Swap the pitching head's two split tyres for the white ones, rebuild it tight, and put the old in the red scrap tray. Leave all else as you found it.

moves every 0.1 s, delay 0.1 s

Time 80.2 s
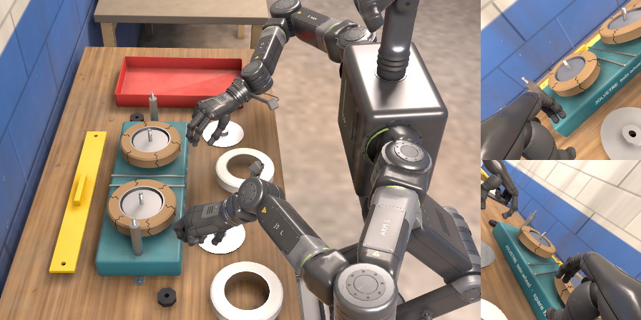C543 R483734517455583466436444448048t515516624i524579626m506578625r490541566l479539560e540703623 L489739440489599509597513479047t515484624i524422625m506422626r490459566l479461559e563684366

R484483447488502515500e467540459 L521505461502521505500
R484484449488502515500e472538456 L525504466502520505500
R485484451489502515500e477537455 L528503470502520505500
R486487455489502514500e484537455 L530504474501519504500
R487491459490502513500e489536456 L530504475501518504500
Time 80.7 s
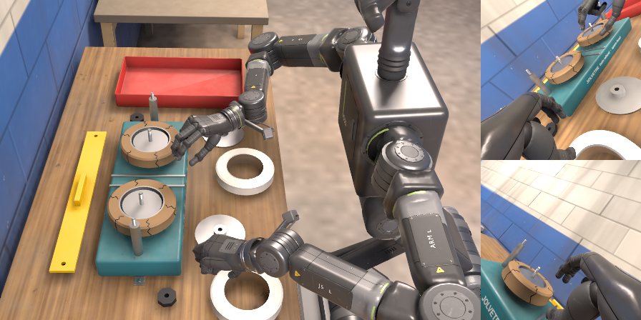C543 R474726491436562454451422463048t515516624i524579626m506578625r490541566l479539560e527722602 L501742423485597516584521450047t515484624i524422625m506422626r490459566l479461559e593686362

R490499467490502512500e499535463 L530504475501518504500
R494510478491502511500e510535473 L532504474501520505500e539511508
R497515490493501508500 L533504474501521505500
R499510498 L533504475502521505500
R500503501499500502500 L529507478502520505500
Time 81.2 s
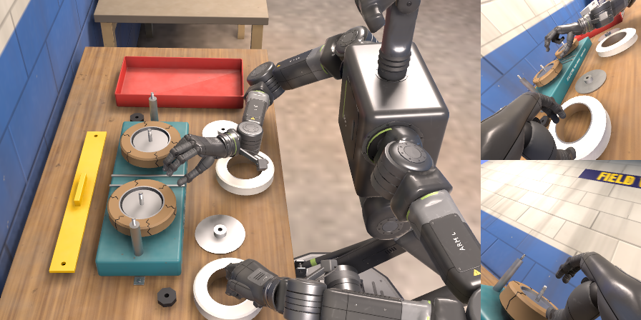C543 R471728481427546449462411474048t515516624i524579626m506578625r490541566l479539560e530736590 L516744410483596524562529427047t515484624i524422625m506422626r490459566l479461559e611691366

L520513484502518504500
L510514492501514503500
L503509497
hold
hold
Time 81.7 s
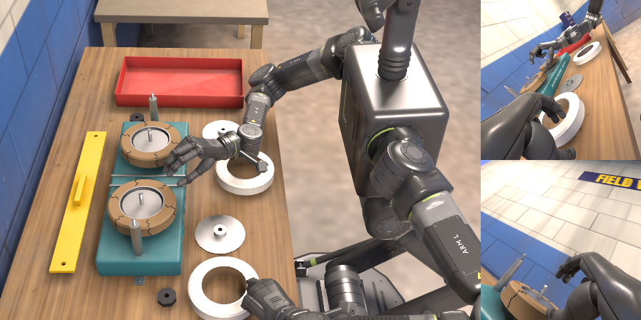C543 R471729481427545449463411474048t515516624i524579626m506578625r490541566l479539560e530736590 L522749406484594529546533418047t515484624i524422625m506422626r490459566l479461559e612693367

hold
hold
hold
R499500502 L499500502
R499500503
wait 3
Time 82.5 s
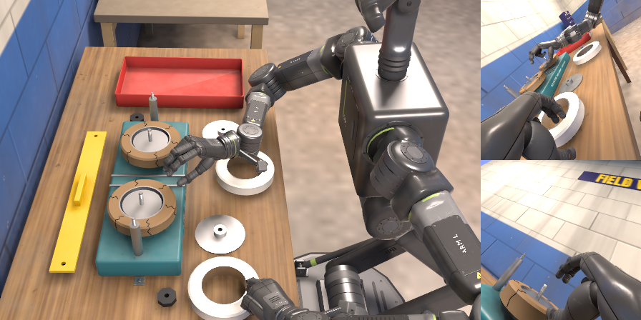C543 R471729481427545449463411474048t515516624i524579626m506578625r490541566l479539560e530736590 L522749406484594529546533418047t515484624i524422625m506422626r490459566l479461559e612693366

R498516499 L491496504
R496530498 L482493507
R494534497e509514493 L473490510499501500500
R493522497 L470491510
R493511496 L475498508
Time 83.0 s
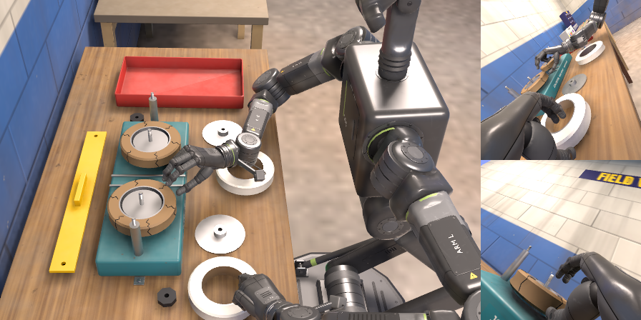C543 R469738480427545449463411474048t515516624i524579626m506578625r490541566l479539560e533740588 L515747408484595528546532417047t515484624i524422625m506422626r490459566l479461559e603691364

R493504495 L483506506500500500500
R491501494 L493507503
R489500493t500497500
R489499494
R488500494
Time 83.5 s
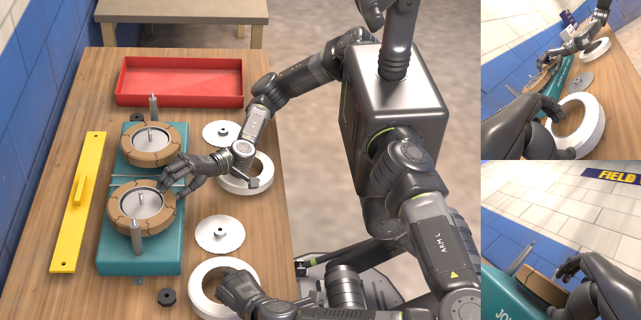C543 R466740478427546449463411474048t515515624i524579626m506578625r490541566l479539560e531740585 L509748410484595528546532417047t515484624i524422625m506422626r490459566l479461559e597689363

R489501495
R490502496 L497501500
R491502496t501503501
R491500497t501504501
R491497497499500501500t502505501
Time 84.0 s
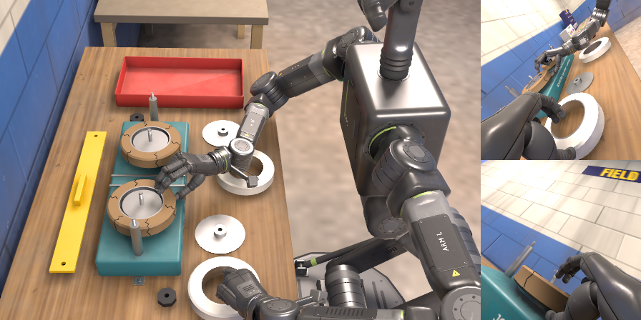C543 R465739477428547449461412473053t514511624i524579626m506578625r490541566l479539560e530740584 L509748411484595528546532417047t515484624i524422625m506422626r490459566l479461559e597689363

R493492497500500499500t501505501
R497485499503500495500t501504501
R497481499507500491500t501507500
R495480498509500488500
R494481497511500486500t500510500
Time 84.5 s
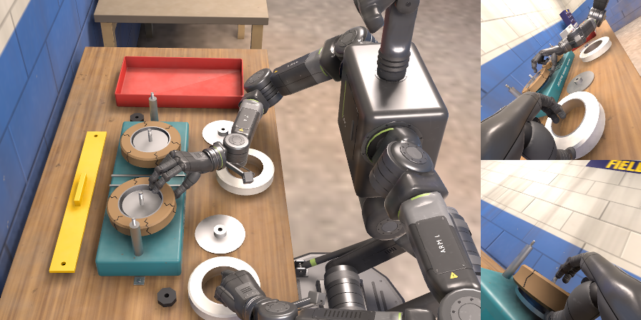C543 R463736476433556452454417468052t516511625i524579626m506578625r490541566l479539560e523732584 L509748410484595528546532417047t515484624i524422625m506422626r490459566l479461559e597689363

R494482496511500485500t500510499
R493481495511500485500t499513499e470451492
R493482495511500485500t499516499e473452489
R492489495511501485500e478458487
R495490498510505486500e482468482
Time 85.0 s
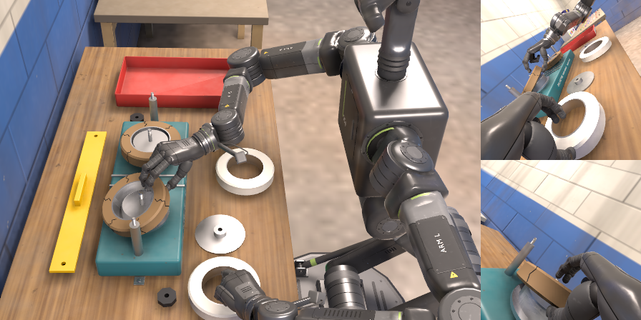C543 R460730474449579465435438455043t515520625i524579626m506578625r490541566l479539560e510711580 L509748410484595528546532417047t515484624i524422625m506422626r490459566l479461559e597689363

R498489499509511488500t500502499e485474477
R503491496509515489500t500501499
R505493491508516489500t500500499
R505497487509516488500t500497500
R503498486509515488500t500495501
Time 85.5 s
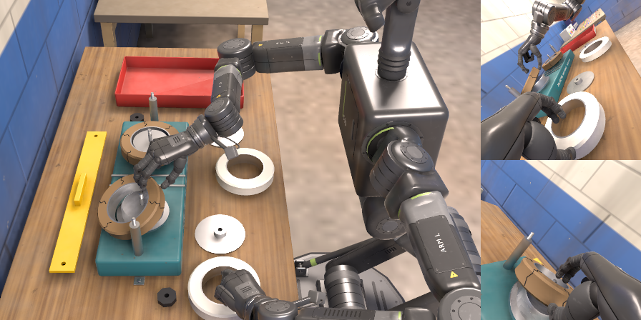C543 R460727472462591485417460463043t515521624i524579626m506578625r490541566l479539560e504702565 L509748410484595528546532417047t515484624i524422625m506422626r490459566l479461559e597689363

R502499485509515489500t500495501
R501499484509516489500e497483451
R500500484509516489500e499475450
R498500484509515489500e502468452
R497501485509515489500e506466453
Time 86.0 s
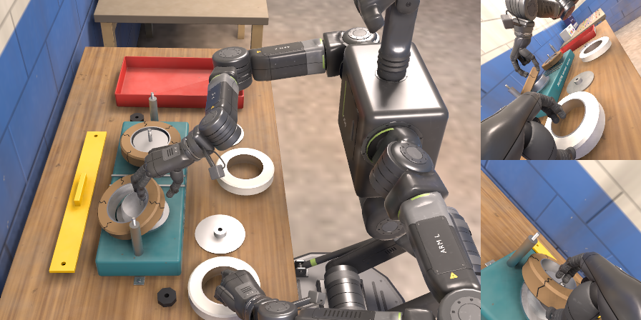C543 R461728465480598508403482482048t515516625i524579626m506578625r490541566l479539560e503692543 L509749410484595528546532417047t515484624i524422625m506422626r490459566l479461559e597689363

R498503488509515489500e510471453
R498504494508516489500e512481457
R497503500508515490500
R498502502505509493500
R500500502502504497500
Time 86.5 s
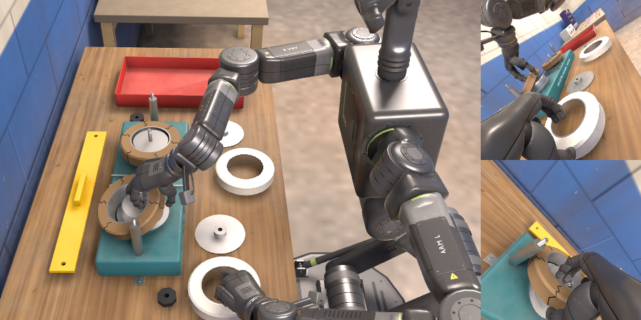C543 R460730461503597524400501506048t515516625i524579626m506578625r490541566l479539560e508684524 L509749410484595528546532417047t515484624i524422625m506422626r490459566l479461559e597689363

R501499502
R501499502500500501500
hold
hold
hold
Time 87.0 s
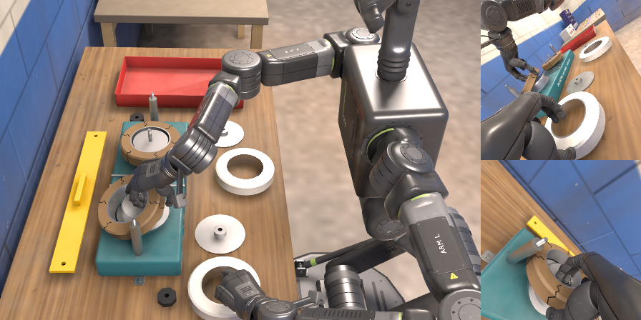C543 R460730461504597525400502507048t515516625i524579626m506578625r490541566l479539560e508684524 L509748410484595528546532417047t515484624i524422625m506422626r490459566l479461559e597689363

hold
L501498501
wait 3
R502501502499500498500 L502506501
R503503503499500497500t500503500i500497500m500498500 L502514501
R503503503499500497500t500506500i500495500m500495500 L502518501
Ri500495500 L501517501
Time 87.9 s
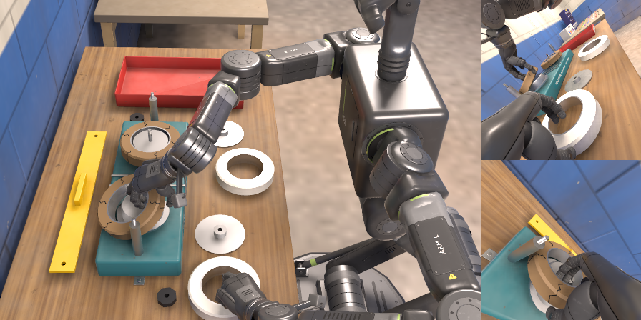C543 R461731462507597524400505507043t515518625i524576626m506576625r490541566l479539560e507685525 L509753410484595528546532417047t515484624i524422625m506422626r490459566l479461559e596689363

Rt500505500i500494500m500496500 L501516500
Rt500504500i500494500m500496500 L501514500t500497500i500503500m500503500
Rt500504500i500494500m500496501 L501509501t500495500i500505500m500505500
Rt500505500i500499500m500496501 L500503501500501500500t500495500m500505500
Rt500505500m500495500 Lt500496500i500505500m500505500
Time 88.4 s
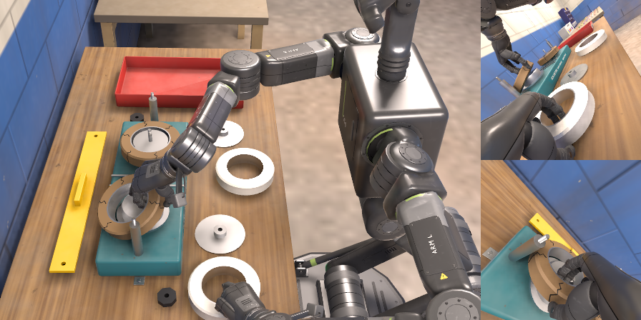C543 R461731462507597524400505507030t515525625i524570626m506570626r490541566l479539560e507685525 L509759410485595528546532417039t515480624i524426625m506426626r490459566l479461559e593689362

Rt500505499m500499499 L501500501500500500500t500497500i500505500m500505500
Rt500507498i499494499m500495498 Lt499497500i500504500m500505500
Rt502519494i498487497m499489496r500500497l501501498 Lt499497500i500505500m500505500
Rt503531488i498481494m499483493 Lt500497500i500499500m500500499
Rt504533486i498481494m499482493r500500497l501500497 Lt500501500i500501500m500502499
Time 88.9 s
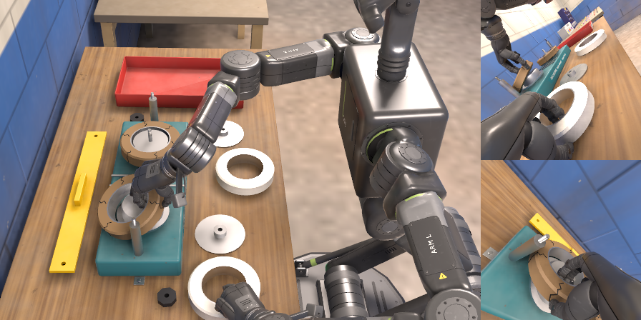C543 R461731462507597524400506507025t515528624i524568626m506568625r490541564l479540558e507685525 L509759410485595528546532417030t515477624i524431626m506431626r490459566l479461559e593689362

Rt504533486i498481494r500500497l500500497 Lt501488498i499506499m500507498r500500499l500500499
Rr500500497 Lt502476493i498514496m500514495r500500497l500500497
Rr500500497l500500498 Lt503467488i498517495m499518493
R501494501498500504500r500500497l500501498 Lt502476492i499512496m499513495r500500497l501500497
R502487502494500510500 Lt502479493i499511497r500500497
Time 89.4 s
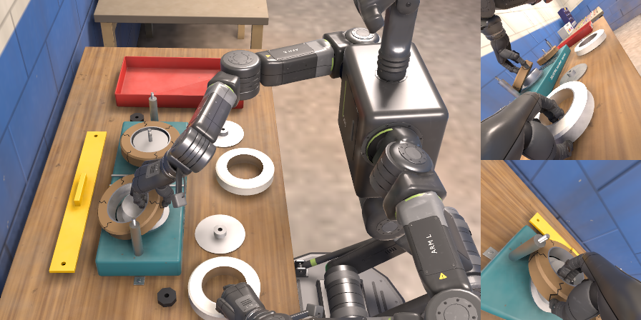C543 R461731462506597523400505507024t515529624i524568626m506568626r490540560l479540554e507685525 L509759410485595528546532417026t515474624i523432625m506432625r490460563l479461556e593689362

R503480503490500516500r500501497l500501498 Ll500499498
R504477503488500519500 Lr500500497l500500498
R504476503489500518500m499480491l500501498 L501491502
R504474503489500517500r499501499 L501480501500498500500m500512496r500499497l500499498
R503470507492501513500e497488515 L500464503500495500500t502476493i499512497m500513495l500499498
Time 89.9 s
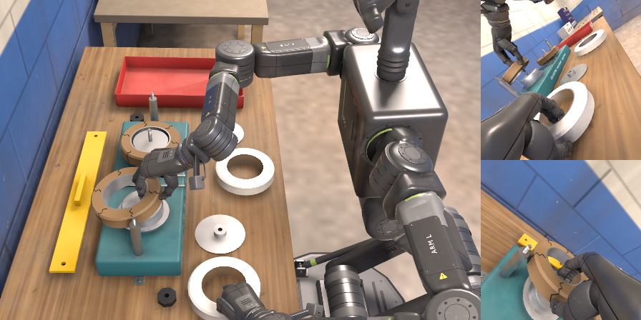C543 R461722462480598506402480509024t514529624i524568626m507569626r490542557l478541551e504683537 L509757410485595528546532417027t515474624i523432625m506432626r491459558l479460553e594689362

R502463514496503508500e499474513 L498451506500490500500t502473491i499514496m500515494
R500464528499504504500e499468520 L494441512500486499500t503471490i498516495m499518492r499499499l500499499
R498475546500505502500e497478535 L490442518500483499500t504469488i498517494r499499499
R496489559500505501500e496492548 L485445525500482499500
R495496564500505500500e498499552 L481450530500482499500r500499499
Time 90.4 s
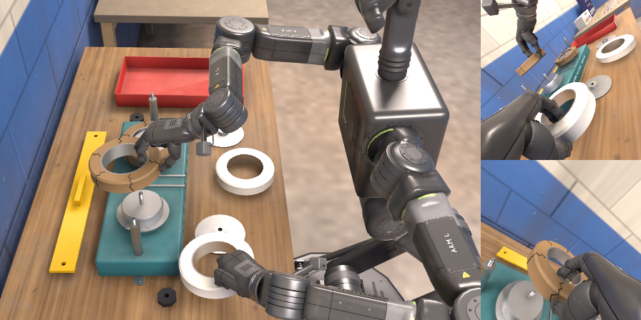C543 R460710478474596504405473516024t514529624i524568626m507569626r490542556l478542551e502674552 L505732416481596522564529429026t514474623i523432625m506432626r490458557l478458551e601688363

R496497563500504500500e502499554 L479451532500483499500
R497497563501504501500e505501552 L478451533501482499500
R497497563501505501500e509500554 L478454535501482499500
R497497563501505501500e512502552 L476460537501482499500
R497497564500505501500e516501552 L472470541500482499500
